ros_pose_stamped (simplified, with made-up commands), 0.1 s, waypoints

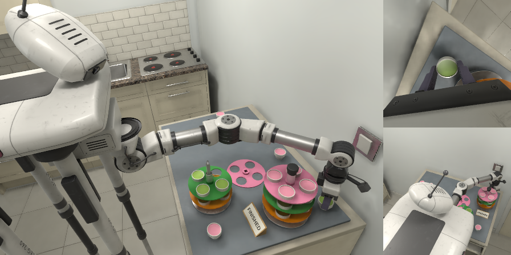R 881 -231 50, 0 0 -100, -71 -71 0, 49. Base. Camera 363 -662 808, 13 81 -58, 97 -23 -11
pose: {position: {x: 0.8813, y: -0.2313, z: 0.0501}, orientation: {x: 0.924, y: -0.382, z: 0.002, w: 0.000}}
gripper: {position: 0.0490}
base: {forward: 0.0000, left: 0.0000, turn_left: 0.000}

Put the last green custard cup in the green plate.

pose: {position: {x: 0.8811, y: -0.2313, z: 0.0503}, orientation: {x: 0.924, y: -0.382, z: -0.002, w: -0.001}}
gripper: {position: 0.0391}
base: {forward: 0.0001, left: -0.0001, turn_left: 0.000}
